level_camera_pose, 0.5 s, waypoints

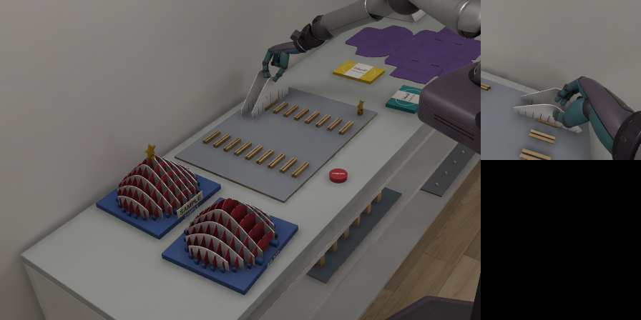R 41 881 1733, -36 92 -18, -74 -16 65, 17, tips 15 31 124, 24 63 126, 6 62 126, -10 40 66, -21 39 59. Base. Camera 997, -4 57 82, 100 7 0
R510720683464592482426484565017t500500500i500500500m500500500r500500500l500500500 B500500500

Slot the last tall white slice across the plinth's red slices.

R510721683464592482426484565005t500506500i500493500m500494500
